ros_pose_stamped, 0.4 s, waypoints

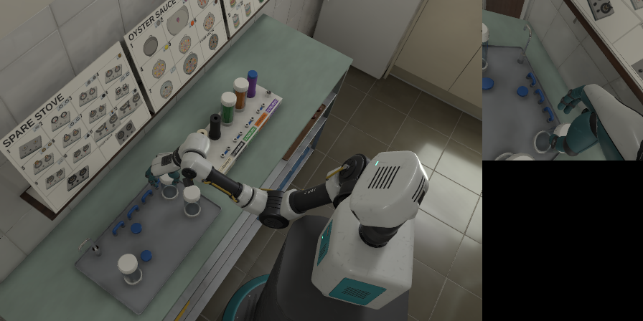R 567 -196 186, 0 1 -100, 97 25 1, 45, tips 15 17 124, 24 77 125, 7 77 125, -10 40 66, -21 39 59. Base. Camera 250 421 1485, 6 -51 -86, -97 -25 8
pose: {position: {x: 0.5674, y: -0.1962, z: 0.1861}, orientation: {x: -0.614, y: -0.789, z: -0.004, w: 0.000}}
gripper: {position: 0.0451}
thumb: {thumb_x: 0.0147, thumb_y: 0.0169, thumb_z: 0.1245}
index: {index_x: 0.0236, index_y: 0.0767, index_z: 0.1253}
middle: {middle_x: 0.0067, middle_y: 0.0772, middle_z: 0.1251}
ring: {ring_x: -0.0095, ring_y: 0.0400, ring_z: 0.0655}
little: {little_x: -0.0213, little_y: 0.0385, little_z: 0.0593}
base: {forward: 0.0000, left: 0.0000, turn_left: 0.000}

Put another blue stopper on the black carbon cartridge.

pose: {position: {x: 0.5667, y: -0.1880, z: 0.1880}, orientation: {x: -0.614, y: -0.789, z: -0.001, w: -0.002}}
gripper: {position: 0.0454}
thumb: {thumb_x: 0.0148, thumb_y: 0.0169, thumb_z: 0.1245}
index: {index_x: 0.0237, index_y: 0.0766, index_z: 0.1253}
ring: {ring_x: -0.0096, ring_y: 0.0400, ring_z: 0.0649}
little: {little_x: -0.0208, little_y: 0.0385, little_z: 0.0587}
base: {forward: -0.0144, left: 0.0504, turn_left: 0.167}
